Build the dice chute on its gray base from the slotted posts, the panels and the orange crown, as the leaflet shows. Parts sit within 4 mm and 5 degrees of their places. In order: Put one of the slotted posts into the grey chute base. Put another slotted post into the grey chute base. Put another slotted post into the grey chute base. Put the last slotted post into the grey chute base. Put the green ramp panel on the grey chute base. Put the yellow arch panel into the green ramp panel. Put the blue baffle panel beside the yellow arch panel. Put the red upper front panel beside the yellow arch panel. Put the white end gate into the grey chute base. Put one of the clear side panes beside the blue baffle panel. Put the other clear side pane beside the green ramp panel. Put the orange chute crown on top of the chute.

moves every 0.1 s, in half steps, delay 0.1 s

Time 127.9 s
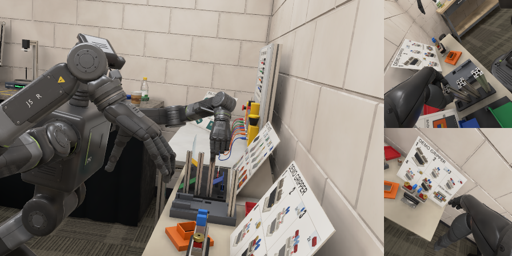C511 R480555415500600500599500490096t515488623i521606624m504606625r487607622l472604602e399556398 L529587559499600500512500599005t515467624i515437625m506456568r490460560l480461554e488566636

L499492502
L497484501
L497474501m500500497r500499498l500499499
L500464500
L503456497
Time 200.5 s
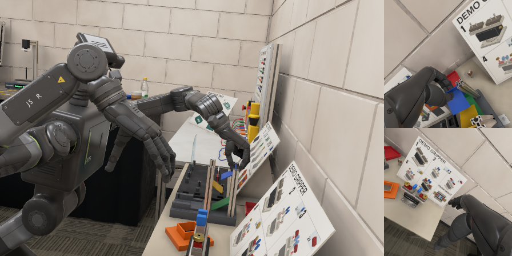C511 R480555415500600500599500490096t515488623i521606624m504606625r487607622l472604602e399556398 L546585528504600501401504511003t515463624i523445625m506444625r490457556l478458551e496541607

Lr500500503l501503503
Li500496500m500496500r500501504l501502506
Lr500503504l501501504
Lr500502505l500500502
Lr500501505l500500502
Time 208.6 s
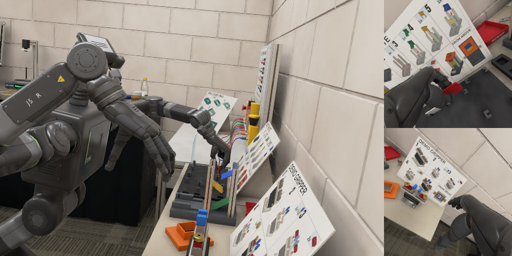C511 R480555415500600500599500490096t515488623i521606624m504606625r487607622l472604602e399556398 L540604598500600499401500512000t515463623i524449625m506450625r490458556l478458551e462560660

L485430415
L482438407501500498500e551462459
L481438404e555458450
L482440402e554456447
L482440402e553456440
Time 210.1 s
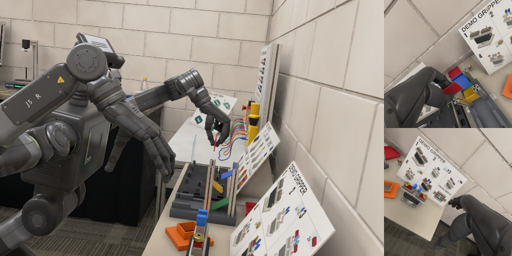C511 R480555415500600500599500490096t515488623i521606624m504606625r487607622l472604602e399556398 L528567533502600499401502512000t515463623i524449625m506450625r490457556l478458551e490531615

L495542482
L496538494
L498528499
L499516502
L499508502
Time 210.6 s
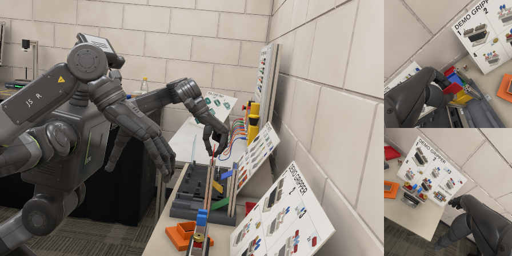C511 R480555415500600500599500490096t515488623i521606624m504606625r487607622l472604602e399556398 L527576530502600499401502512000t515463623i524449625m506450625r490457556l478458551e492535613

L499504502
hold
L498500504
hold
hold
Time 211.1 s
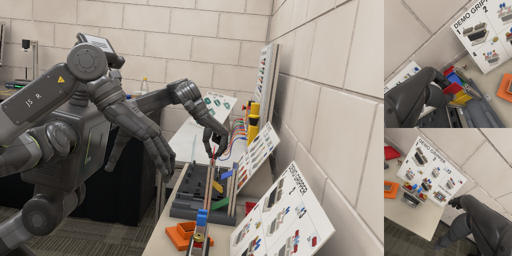C511 R480555415500600500599500490096t515488623i521606624m504606625r487607622l472604602e399556398 L527577530502600499401502512000t515463623i524449625m506450625r490457556l478458551e492535613

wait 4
L498498504
hold
hold
hold
L497498501501502498500
L496500500501504494500
L496502500499506493500
L495502502497506492500
L497502503499504493500
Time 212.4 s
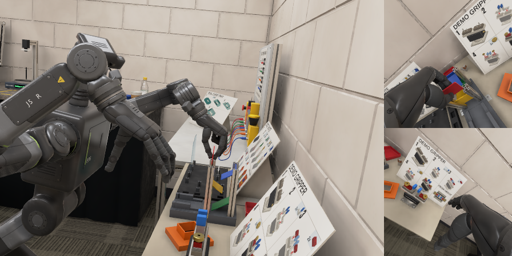C511 R480555415500600500599500490096t515488623i521606624m504606625r487607622l472604602e399556398 L527577530506600499401506515000t515463623i524449625m506450625r490457556l478458551e492536615

hold
L499504502t501492498i498505498
L499506502
L499508502
L498506504
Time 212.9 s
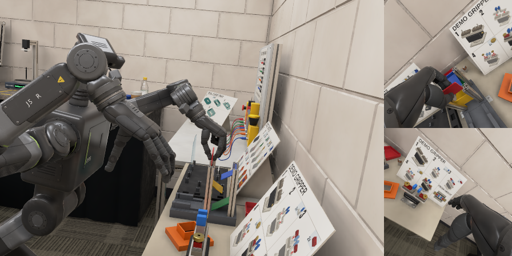C511 R480555415500600500599500490096t515488623i521606624m504606625r487607622l472604602e399556398 L527579530508600499402508516000t515464624i523449625m506450625r490457556l478458551e492536615

hold
hold
hold
hold
L499510502
L499522502499502502500
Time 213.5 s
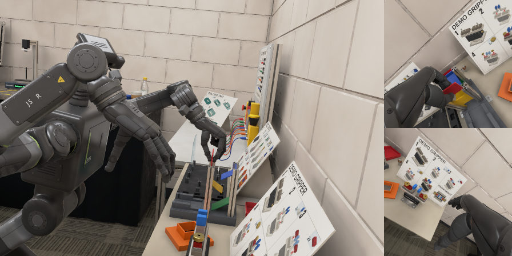C511 R480555415500600500599500490096t515488623i521606624m504606625r487607622l472604602e399556398 L527580530508600498402508516000t515464624i523449625m506450625r490457556l478458551e492537615

L499538502e505514504
L498546504498502504500e505516504
L498540504
L499526502
L499512502
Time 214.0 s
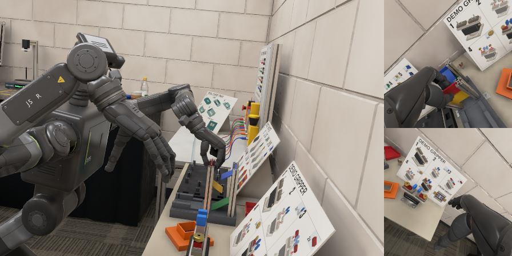C511 R480555415500600500599500490096t515488623i521606624m504606625r487607622l472604602e399556398 L527589530506600498402506517000t515464624i523449625m506450625r490457556l478458551e493541616

Lt501493498i500503499m500503499
Lt500498499i500501499m500501499
Lt500501500i500499500m500499500
Lt500501500
Lt500502500i500498500m500498500
Lt500503500i500497500m500498500
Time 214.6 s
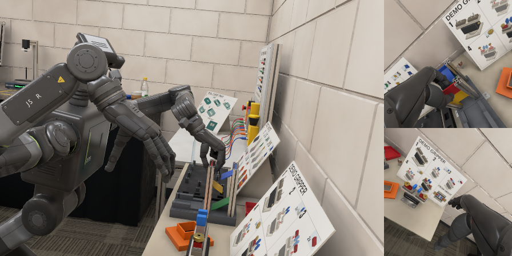C511 R480555415500600500599500490096t515488623i521606624m504606625r487607622l472604602e399556398 L527590530506600498402506517002t515465624i523448625m506449625r490457556l478458551e493541616

Lt500505500i500493500m500494500r500501501l500501501
Lt500503500i500493500m500491500r500501502
Lt500501500r500500505l500501504
Lt500498500i501497501r500501504l501503505
Lr500501507l501501506
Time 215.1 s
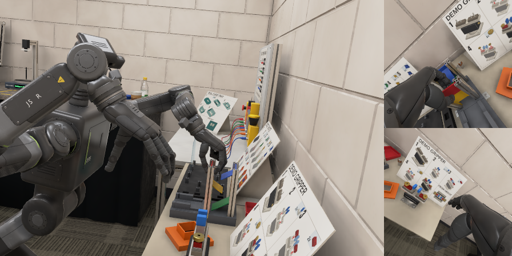C511 R480555415500600500599500490096t515488623i521606624m504606625r487607622l472604602e399556398 L527590530506600498402506517015t515469624i523440625m506439625r490458559l478460553e493541616

hold
Lr500501504l500499503
Lr500500502l500500502
Lr500500501
hold
L499492502t500503500i500497500m500497500
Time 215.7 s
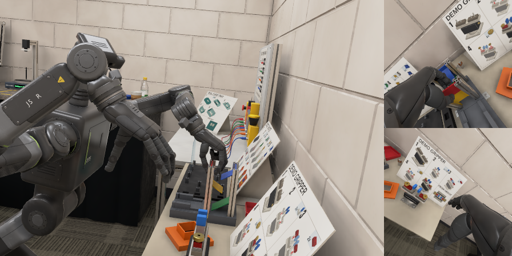C511 R480555415500600500599500490096t515488623i521606624m504606625r487607622l472604602e399556398 L527590530506600498402507517014t515467624i524439626m506439625r490459566l478461559e493541616

L499478502
L499454502
L498430504
L500426515
L502442531
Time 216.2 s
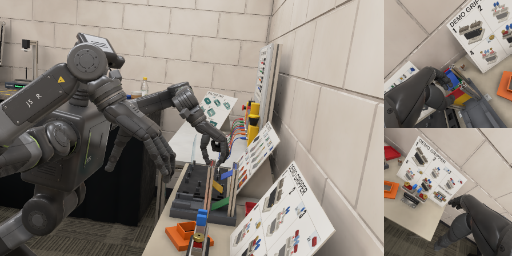C511 R480555415500600500599500490096t515488623i521606624m504606625r487607622l472604602e399556398 L527579531506600498402507517019t515470624i524436626m506436625r490459566l478461559e492537616

L507474558499500502500e479498548
L513504584e474516569
L515526605501498503500e466528588
L517534615501498503500e459538593
L516536617501498503500e452538588
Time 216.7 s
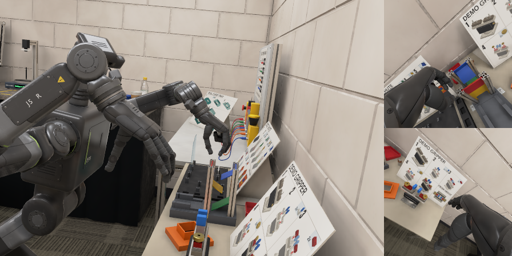C511 R480555415500600500599500490096t515488623i521606624m504606625r487607622l472604602e399556398 L531580554505600498402505517019t515470624i524436626m506436625r490459566l478461559e485541633

L518536617501498503500
L518536617
L518536617501498503500
L518536617
L517536619501496503500e434534561
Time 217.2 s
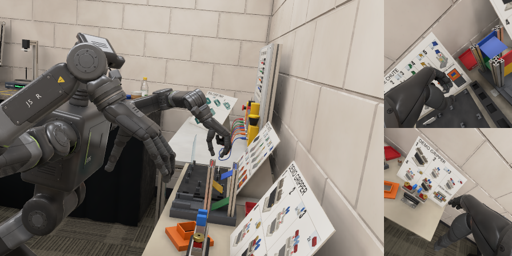C511 R480555415500600500599500490096t515488623i521606624m504606625r487607622l472604602e399556398 L535589579503600498401503515019t515470624i524436626m506436625r490459566l478461559e471552653

L516536617e433528553
L517536619
L518536617501498503500
L517536619
L518538613501498503500
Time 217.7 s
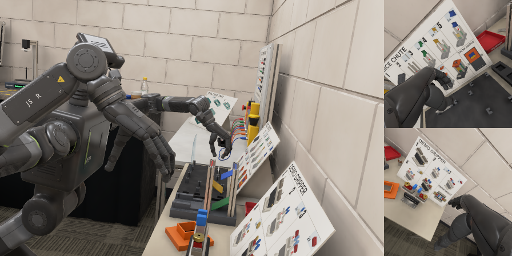C511 R480555415500600500599500490096t515488623i521606624m504606625r487607622l472604602e400556398 L540599611501600499401501513019t515470624i524436626m506436625r490459566l478461559e456559663

L518540608
L513548589500498500500
L510556561500498500500
L505556533
L502542514
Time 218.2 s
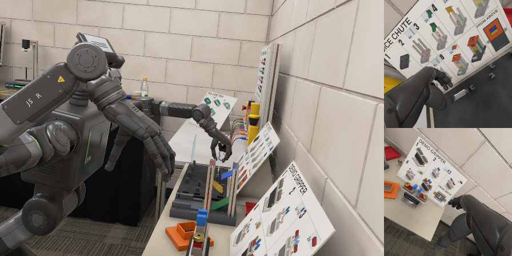C511 R480555415500600500599500490096t515488623i521606624m504606625r487607622l472604602e399556398 L543612628500600499401500512019t515470624i524436626m506436625r490459566l478461559e449564667

L500524504
L500510500
hold
hold
hold
hold
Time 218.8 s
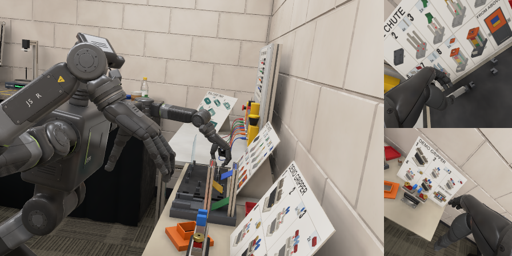C511 R480555415500600500599500490096t515488623i521606624m504606625r487607622l472604602e399556398 L543614628500600499401500512019t515470624i524436626m506436625r490459566l478461559e449564667

hold
L501500498
hold
hold
L498498499
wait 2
L500510500
L500524500t500499501i500503500m500503500
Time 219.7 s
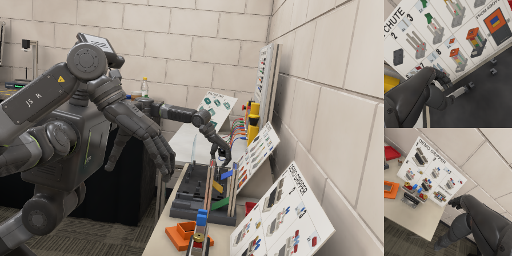C511 R480555415500600500599500490096t515488623i521606624m504606625r487607622l472604602e399556398 L543614627500600499401500512019t515470624i524436626m506436625r490459566l478461559e449564667

L502542501t500499500i500502500m500501500
L502548501t500494499i499504499m500503499r500500499l501500499e505504498
L500542500t500499500i500501500m501500500r500500501l501500500e505500498
L500528500t500496499i500502499m500502499r500501500
L500514500t500501501i500500501m500501501r500500501
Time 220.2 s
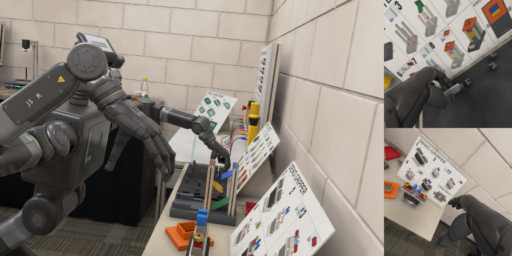C511 R480555415500600500599500490096t515488623i521606624m504606625r487607622l472604602e400556398 L543624627500600499401500512013t515467624i524439625m507438625r490460566l479461559e450565666

Lt500498500i500501500m500501500
Lt500495498i499503499m500502499r500500498l500500498
Lt500499500i500502500m500501500r500500499l500501500
Lt500496499i500503499m500502499r500500499l500500499
Lt500500502i500503501m500503501r500500501l500500501
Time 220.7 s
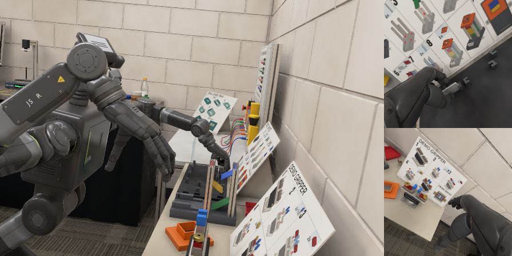C511 R480555415500600500599500490096t515488623i521606624m504606625r487607622l472604602e400556398 L544625627500600499401500512008t515464623i524442625m506440625r490460565l479461559e450565666

Lt500498501i500504500m500504501
Lt500503501i500504501
Li500505500m500505500
Li500504500m500506500
Lt500494499i500502499m500502499
